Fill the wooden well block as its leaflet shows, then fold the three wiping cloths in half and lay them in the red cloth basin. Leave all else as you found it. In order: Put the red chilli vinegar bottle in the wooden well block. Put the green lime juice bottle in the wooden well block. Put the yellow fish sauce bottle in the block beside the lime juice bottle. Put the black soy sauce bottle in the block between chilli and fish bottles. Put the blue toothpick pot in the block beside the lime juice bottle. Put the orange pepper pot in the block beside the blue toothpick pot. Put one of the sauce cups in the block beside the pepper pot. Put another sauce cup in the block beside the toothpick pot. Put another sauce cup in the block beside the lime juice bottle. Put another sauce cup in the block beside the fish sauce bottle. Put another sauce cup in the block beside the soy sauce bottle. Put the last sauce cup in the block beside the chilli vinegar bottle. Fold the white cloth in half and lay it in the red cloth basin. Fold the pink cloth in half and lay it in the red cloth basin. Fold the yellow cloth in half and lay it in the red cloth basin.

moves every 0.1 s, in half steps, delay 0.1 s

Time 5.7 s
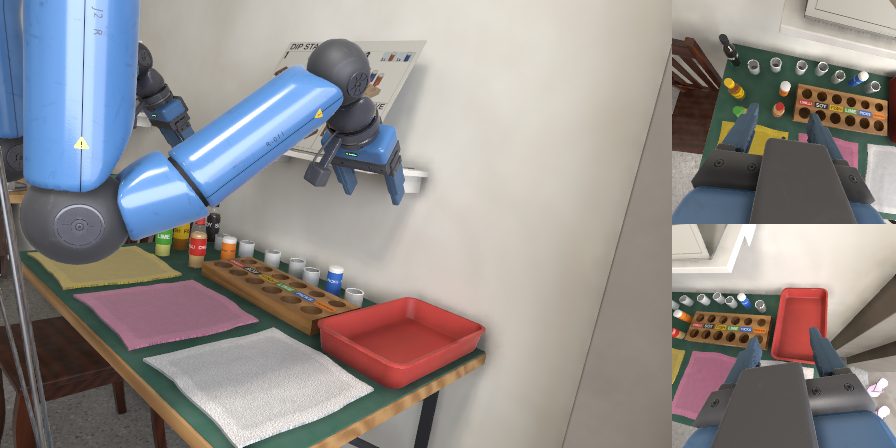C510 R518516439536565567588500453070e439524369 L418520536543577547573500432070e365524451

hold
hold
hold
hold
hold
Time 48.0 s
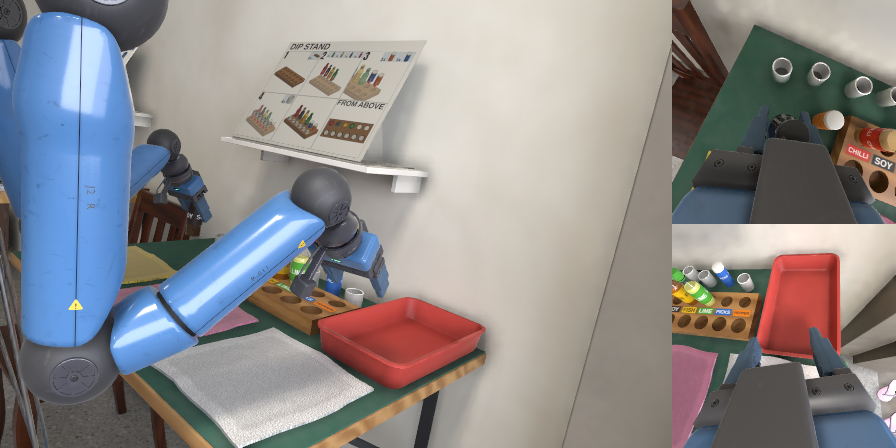C510 R518553439536565568588500453070e439562369 L420564566530579553586501450042e374556472

L534500443500506500500
L534500443500506500500
L533500445500506500500
L534498446500506500500
L537500447500508500500
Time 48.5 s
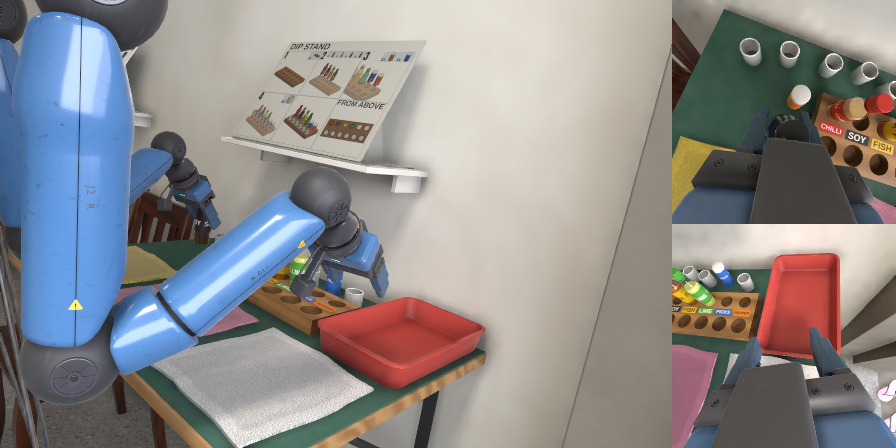C510 R518553439536565568588500453070e439562369 L430564550534579552583501445042e374559463

L541500449500508500500
L544500451499508498500
L547498455499510498500
L547498455500510500500
L547500455500508500500
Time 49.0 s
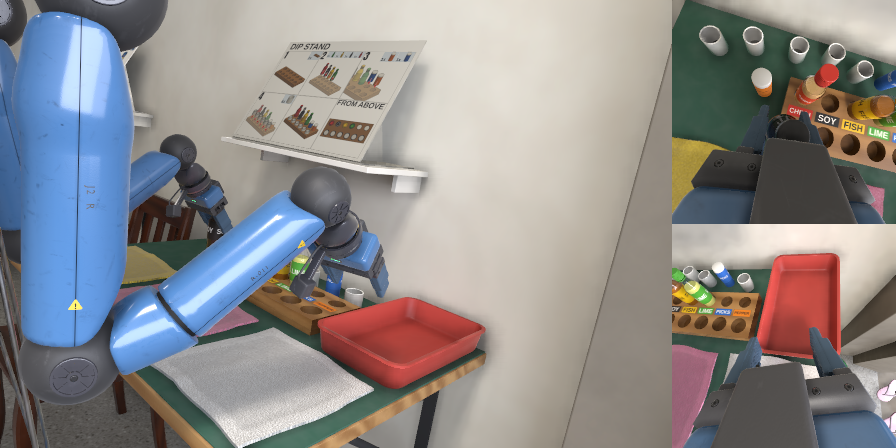C510 R518553439536565568588500453070e439562369 L442564537538579549578500438042e374560458

L548500453500508500500
L549500455500510500500
L551500464500508500500
L553500475499506498500
L554500498
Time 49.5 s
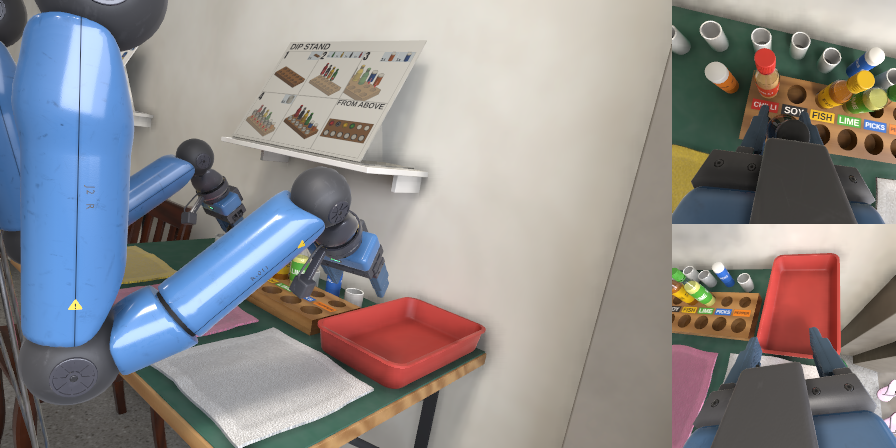C510 R518553439536565568588500453070e439562369 L456565526541579546574501432042e377560456

L553504518
L549504534
L544504541
L533506536
L525510527500500500500
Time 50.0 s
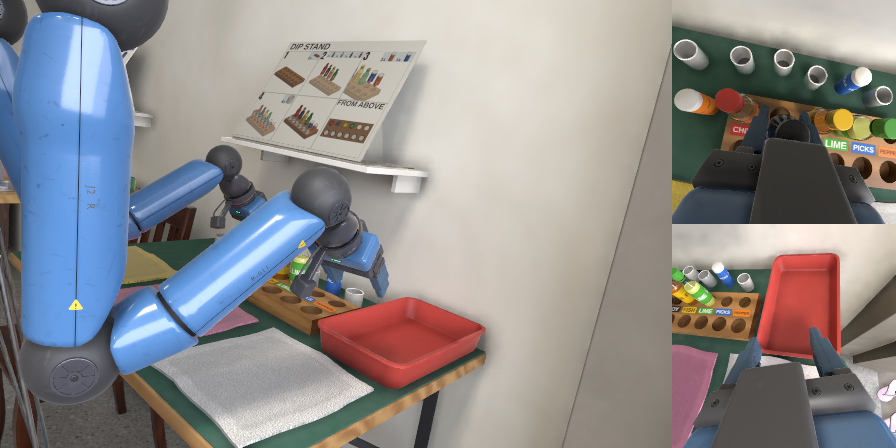C510 R518553439536565567588500453070e439562369 L470566533542579545573500432042e387556462

L513514516
L504514507
L501508502
hold
hold
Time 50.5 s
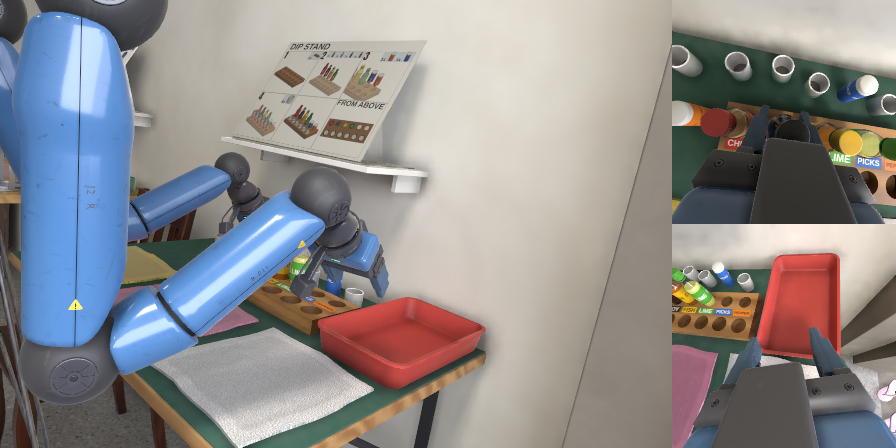C510 R518553439536565568588500453070e439562369 L472569536542579545573500432042e389555465

L500502500
L500504500499500498500
L500504500
L498504501499500498500
L500506500
L500508500
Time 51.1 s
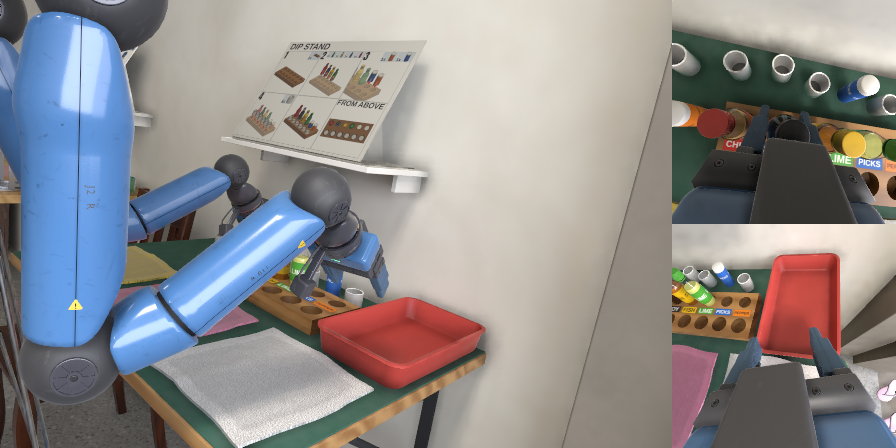C510 R518553439536565568588500453070e439562369 L472571536543579544573499432042e389555465

L499508498
L499510498
L500510500
L500510500
L499510498
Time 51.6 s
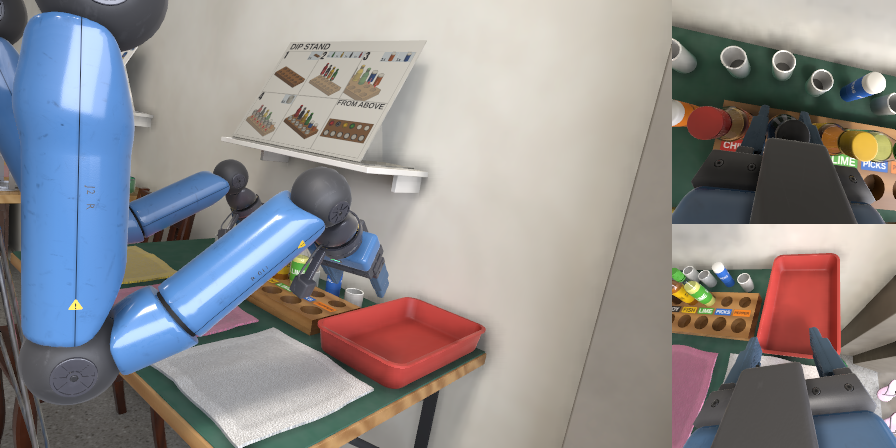C510 R518553439536565568588500453070e439562369 L472573536543579544573499432042e388555464

L499508498
hold
hold
L500502500500500500510
L500502500500500500508
hold
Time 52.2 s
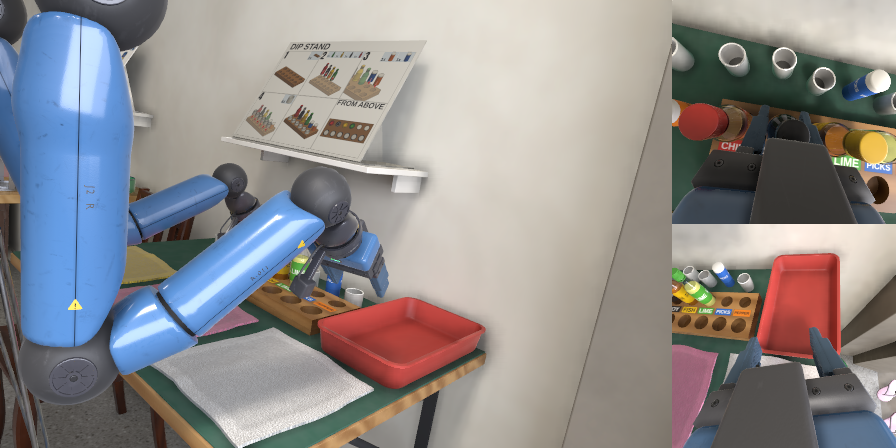C510 R518553439536564568588500453070e439562369 L472575536543578545573499432042e388556463

hold
hold
hold
hold
hold
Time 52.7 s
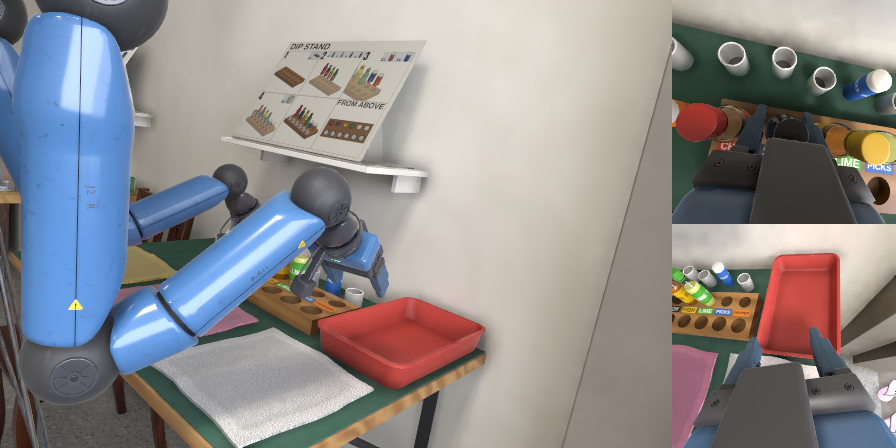C510 R518553439536565568588500453070e439562369 L472575536543579544573499432050e388556463

hold
hold
hold
hold
R499500503 L499496498
R499504513500496500500 L493486493
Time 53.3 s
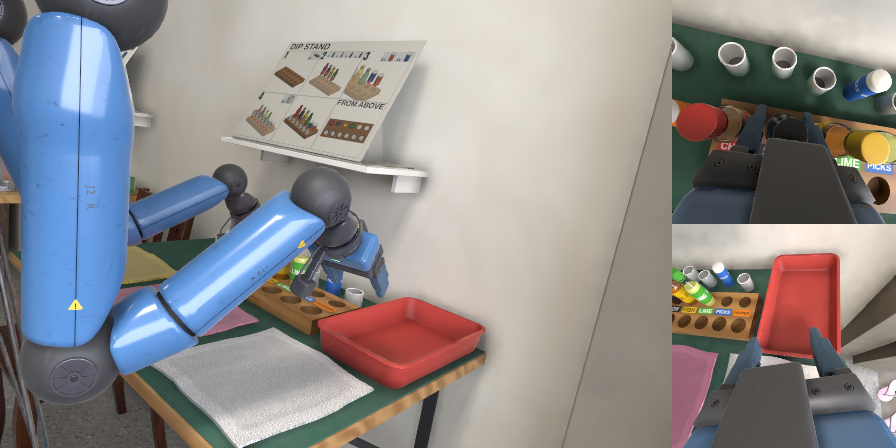C510 R518553439536565568588500453070e439562369 L472575536543579544573499432050e388556463

R499508527498490501497 L487476487
R498512544497486499500 L478462478
R497516557497482499500 L472450473
R497518560498480501500 L470446469
R497520560498480501500 L470448472
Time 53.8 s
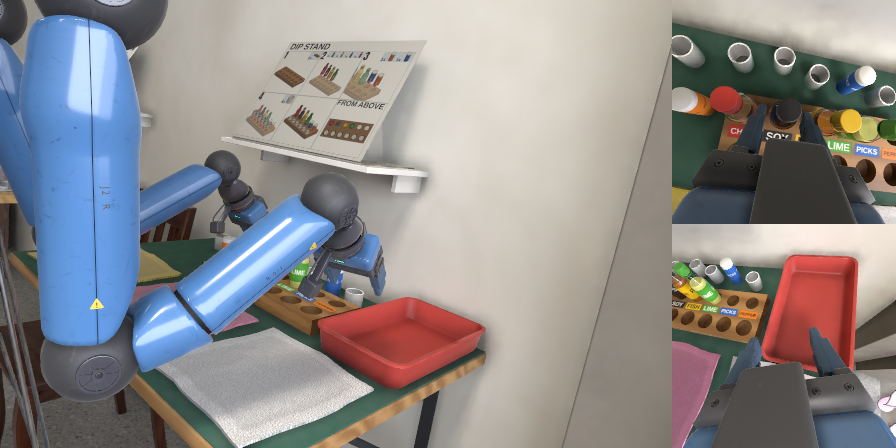C510 R518556448529566570593499462070e444562372 L468567531543578544573499432050e386557462

R497518560498482501500 L465456483
R497516560497480499497 L458466494499498503503
R497518560496480501500 L448478513
R498518562497480502500 L441490527500496500506
R496518563498480501500 L439496535501496502500
